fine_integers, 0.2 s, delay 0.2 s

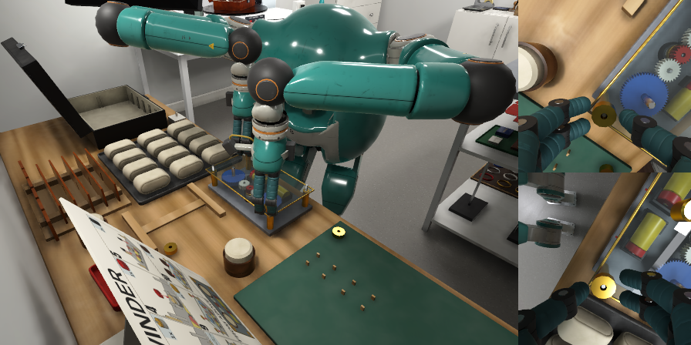R 332 -73 881, 0 0 -100, 98 21 0, 28, tips 0 -23 145, 12 22 146, -12 22 147. L 500 66 881, -1 0 -100, -97 -24 1, 26, tips 0 22 145, 12 -21 146, -12 -21 146. Base. Camera 953 273 1291, -73 -37 -57, -45 89 -1
33165,-7287,88095,-19729,-24432,15,2799,0,-2324,14544,1151,2214,14619,-1152,2155,14670,49986,6604,88065,24679,-19403,-128,2632,0,2241,14540,1152,-2106,14624,-1152,-2096,14622,0,0,0

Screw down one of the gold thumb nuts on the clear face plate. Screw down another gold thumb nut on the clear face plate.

33096,-7247,88065,-6264,-30774,24,2847,0,-2355,14540,1152,2227,14613,-1151,2167,14664,50021,6728,87995,30905,-5965,-185,2774,0,2324,14560,1151,-2130,14619,-1151,-2199,14619,2,-1,0
